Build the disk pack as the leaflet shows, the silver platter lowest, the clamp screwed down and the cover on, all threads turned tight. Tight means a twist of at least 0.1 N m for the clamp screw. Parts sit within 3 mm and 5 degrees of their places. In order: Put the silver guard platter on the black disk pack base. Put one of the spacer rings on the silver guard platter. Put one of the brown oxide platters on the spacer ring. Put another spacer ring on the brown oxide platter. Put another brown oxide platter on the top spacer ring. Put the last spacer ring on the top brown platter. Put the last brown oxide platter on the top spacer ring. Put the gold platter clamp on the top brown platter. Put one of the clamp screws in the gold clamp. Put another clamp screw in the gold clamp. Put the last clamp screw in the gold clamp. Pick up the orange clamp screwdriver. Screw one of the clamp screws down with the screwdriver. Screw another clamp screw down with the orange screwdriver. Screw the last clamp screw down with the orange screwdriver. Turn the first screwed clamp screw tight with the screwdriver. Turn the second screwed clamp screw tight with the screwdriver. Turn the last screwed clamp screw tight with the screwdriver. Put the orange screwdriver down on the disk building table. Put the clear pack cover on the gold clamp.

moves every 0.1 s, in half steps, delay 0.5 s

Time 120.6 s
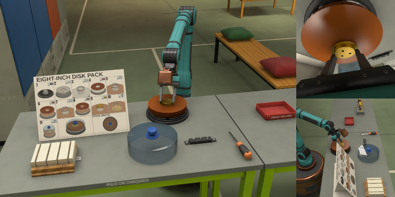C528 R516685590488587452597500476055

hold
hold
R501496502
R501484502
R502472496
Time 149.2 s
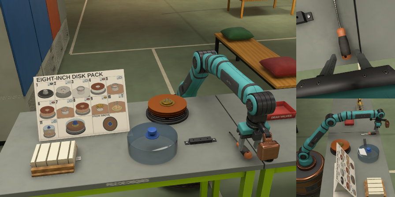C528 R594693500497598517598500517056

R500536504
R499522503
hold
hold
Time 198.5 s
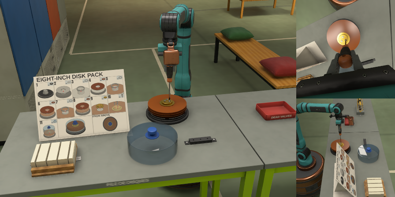C528 R519643591499600499598501519031

R500506500500376500500
R498512501500404500500
R501512502501464502500
R499506503500526500500
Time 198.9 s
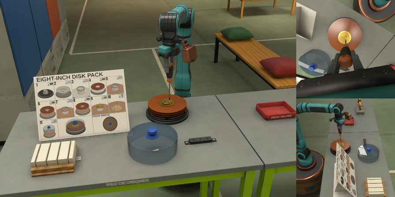C528 R519643591500600499553500585031

R502504503500584500500
R499504503500618500500
R501504502500636500500
R501504502500642500500
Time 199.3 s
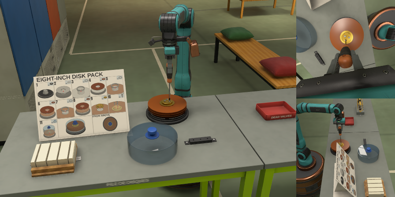C528 R519644590501600500487501599031

R502504503500644500500
R502504503500646500500
R502504503500646500500
R502504503500646500500
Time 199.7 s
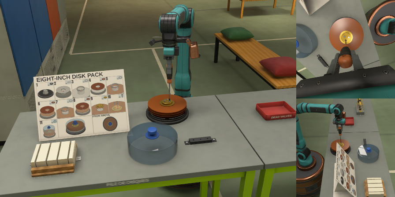C528 R519644590500600499530501595031

R501504502500644500500
R501504502500644500500
R501504502500646500500
R501504502500646500500
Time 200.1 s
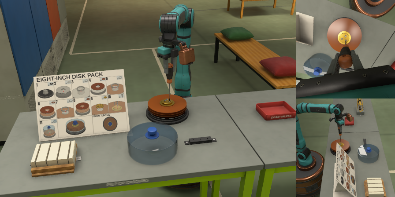C528 R519644591500600499594501535031

R501504502498646501500
R501504502498646501500
R501504502498646501500
R501504502500646500500
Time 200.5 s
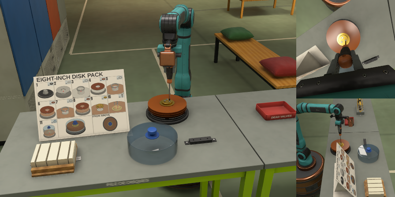C528 R519644591500600500594500466031

R500504500500646500500
R500504500501646502500
R500504500501644502500
R501504502501644502500
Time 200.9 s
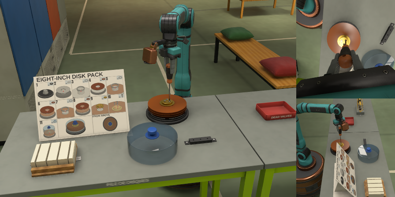C528 R519644591499600500540500408031

R501504502501644502500
R499504503500644500500
R498504501500628500500
R498504501500608500500
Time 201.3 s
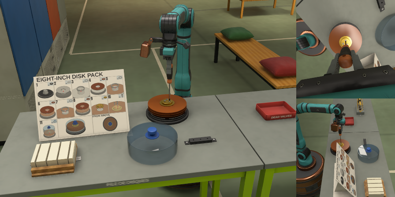C528 R519644591500600500461500408031

R499504503501570502500
R501504502501538502500
hold
hold
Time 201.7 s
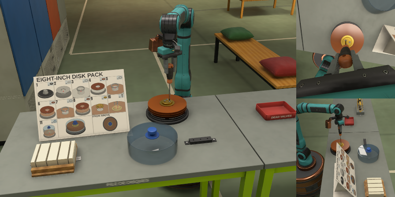C528 R520644590500600500404500473031

hold
hold
R499496503500480500500
R499490503500454500500
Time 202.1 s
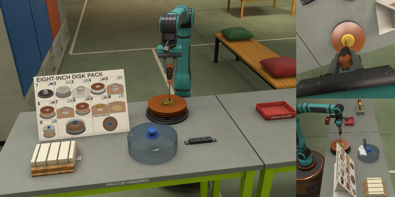C528 R520644590500600500400500502031

R499488503500416500500
R500486504501386502500
R502490503499366503500
R501494502499358503500
R501496502500354500500
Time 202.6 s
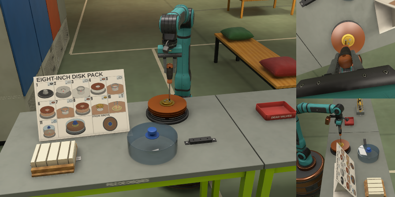C528 R519644590500600501400501494031

R501498502500354500500
R501498502500354500500
R502498503500354500500
R500496504498354501500
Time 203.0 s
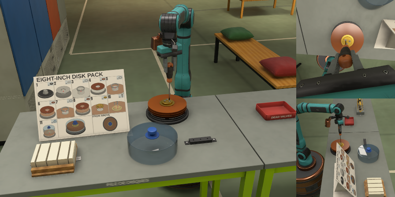C528 R519643590499600501427500432031

R500496504500354500500
R499496503500354500500
R499498503500354500500
R500498500499354498500
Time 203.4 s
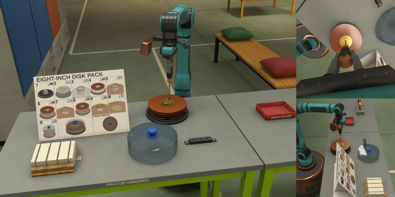C528 R520643590499600501500501400031

R501498502499354498500
R501498502500354500500
R499498503500354500500
R499498503500356500500
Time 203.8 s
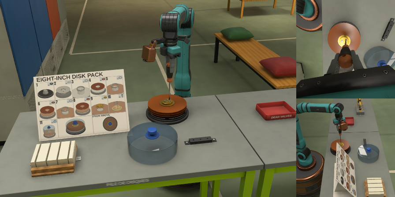C528 R519643591499600500566501425031

R499496503502356499500
R499496503502354499500
R501498502502354499500
R501498502502354499500
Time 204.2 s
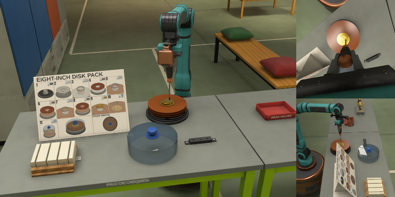C528 R519643590499600499600501498031

R501500502500358500500
R500506500500374500500
R498512501500404500500
R499512503500464500500
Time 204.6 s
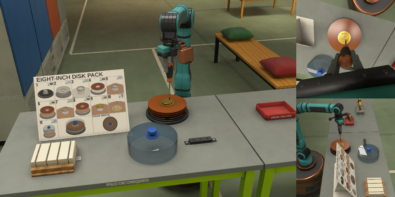C528 R519643591500600499569501572031

R499506503502526499500
R502504503500582500500
R501504502502618499500
R502504503500636500500
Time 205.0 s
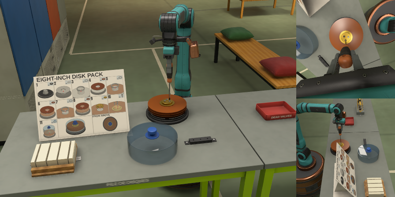C528 R519643590500600499499501600031

R502504503500644500500
R502504503500644500500
R501504502500646500500
R501504502500646500500
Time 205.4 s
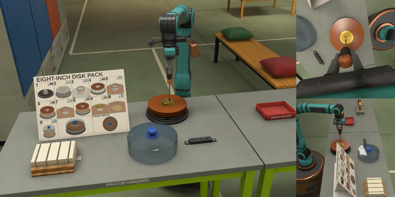C528 R519644590501600499512501599031

R501504502500646500500
R502504503500646500500
R502504503500644500500
R501504502500646500500
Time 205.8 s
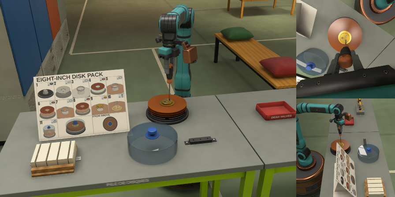C528 R519644591500600499579501561031

R501504502500646500500
R501504502500646500500
R501504502500646500500
R503504501498644501500
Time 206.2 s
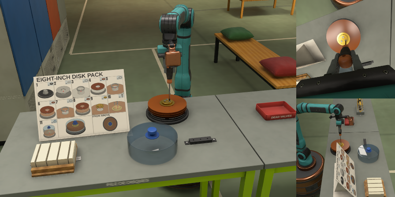C528 R519644591500600499599500485031

R503504501501646502500
R502504499501646502500
R500504500500646500500
R498504501500646500500
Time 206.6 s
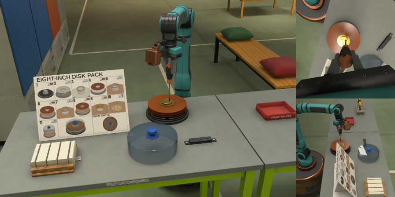C528 R519644591500600500557500418031

R499504503498644501500
R501504502501646502500
R500504500501642502500
R498504501501628502500
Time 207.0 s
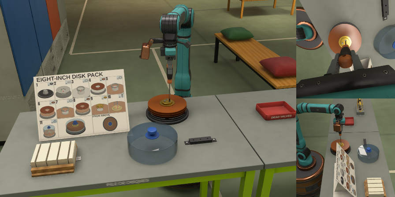C528 R520644590499600501470500405031

R498504501500606500500
R499504503500570500500
R499504503500538500500
hold
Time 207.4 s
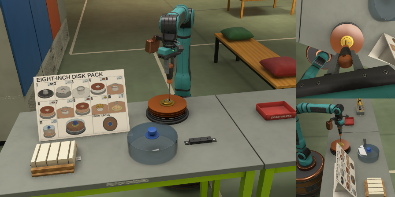C528 R520644591500600500415500447031

hold
R499502503501502502500
hold
hold
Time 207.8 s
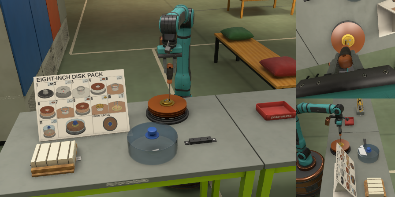C528 R519644590500600501400500499031

hold
R499496503501480502500
R501490502501454502500
R501488502501416502500
R500486504499386503500
R502490503498366501500
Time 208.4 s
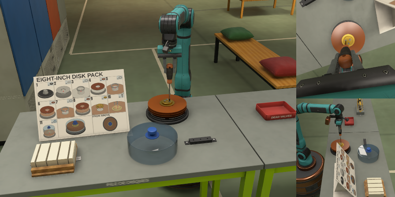C528 R519644590501600501400501503031

R502494503500358500500
R501496502500356500500
R501498502500354500500
R499498503500354500500
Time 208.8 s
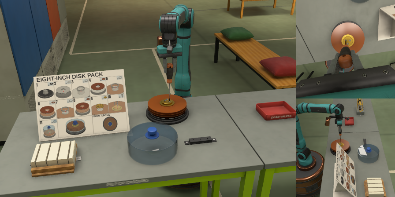C528 R519643590500600501406500466031

R500498504498354501500
R500496504498354501500
R502496503498354501500
R501496502500354500500
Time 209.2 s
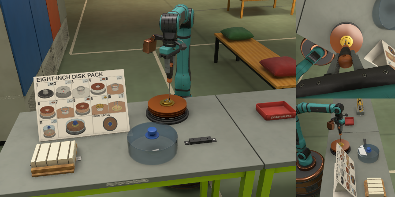C528 R519643590499600501460501408031

R501498502500354500500
R498498501500354500500
R499498503500354500500
R499498503500354500500
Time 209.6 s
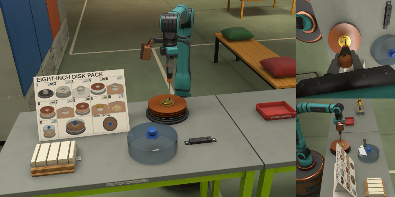C528 R519643591499600500540500408031

R499498503502354499500
R501498502502354499500
R501498502502354499500
R501498502502354499500
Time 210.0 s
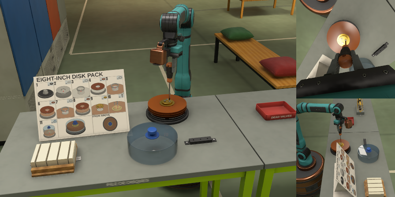C528 R519643591499600499595501468031

R499496503502354499500
R499496503502354499500
R498498501500358500500
R501506502500376500500
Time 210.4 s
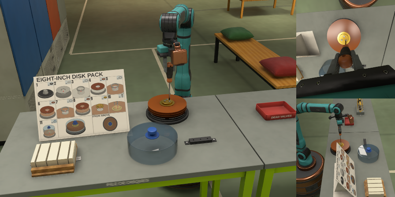C528 R519643590499600499588501548031

R501512502500404500500
R501512502502464499500
R501506502502524499500
R499504503502584499500
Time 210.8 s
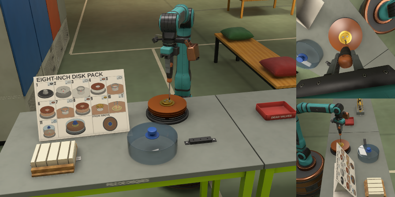C528 R519643591500600500525500597031

R499504503500618500500
R500504504500636500500
R502504503500644500500
R501504502500646500500
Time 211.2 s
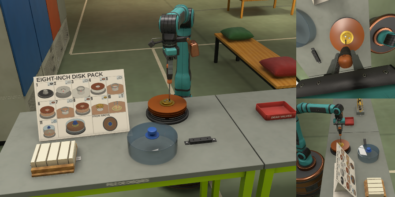C528 R519644590501600500497500600031

R501504502500646500500
R501504502500646500500
R502504503500646500500
R502504503500646500500
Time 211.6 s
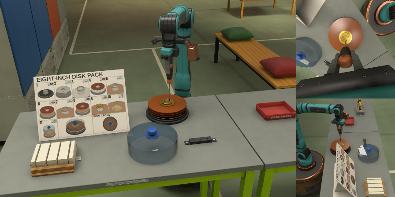C528 R519644591500600499557501582031

R502504503500646500500
R501504502500646500500
R501504502500646500500
R501504502500646500500
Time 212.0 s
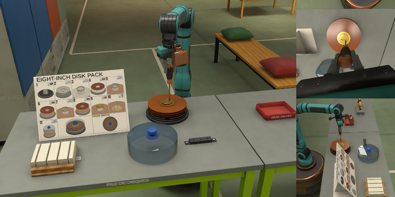C528 R519644590500600499599500515031

R501504502500644500500
R503504501500644500500
R502504499501646502500
R502504499501646502500
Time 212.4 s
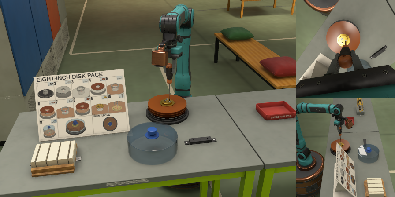C528 R519644591499600499579500439031

R500504500500646500500
R499504503500646500500
R499504503500646500500
R500504500500646500500
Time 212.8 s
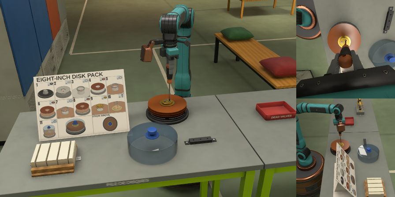C528 R520644591499600500511500401031

R500504500501644502500
R500504500501630502500
R499504503500608500500
R499504503500572500500
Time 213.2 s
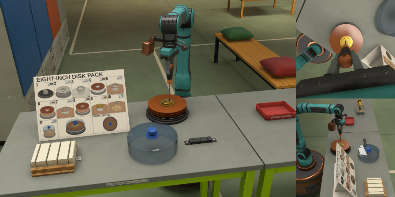C528 R520644591500600500428500431031

hold
hold
hold
hold
